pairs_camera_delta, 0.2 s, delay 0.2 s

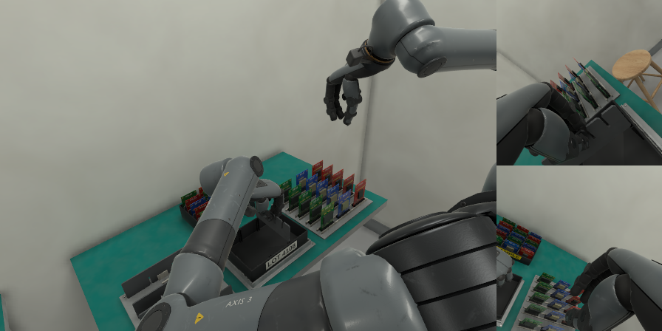R 206 -109 682, 9 85 52, -42 -44 79, 17, tips 17 30 124, 25 64 125, 6 64 124, -13 40 67. L 62 132 818, 15 76 63, -78 48 -40, 0, tips 17 -41 123, 24 -55 125, 6 -54 124, -14 -43 56. Camera 643, -9 -85 -52

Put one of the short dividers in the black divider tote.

R: position x=+0 y=+0 z=+1 rotation rx=+0.0 ry=+0.1 rz=+0.1 grip=+1 thumb thumb_x=+0 thumb_y=+0 thumb_z=+0 index index_x=+0 index_y=+0 index_z=+0 middle middle_x=+0 middle_y=-1 middle_z=+0 ring ring_x=+0 ring_y=+0 ring_z=+0 | L: position x=+2 y=+8 z=+5 rotation rx=+0.1 ry=+0.1 rz=+0.0 thumb thumb_x=+5 thumb_y=-32 thumb_z=-17 index index_x=-1 index_y=+18 index_z=-8 middle middle_x=+0 middle_y=+17 middle_z=-9 ring ring_x=+0 ring_y=+0 ring_z=+0
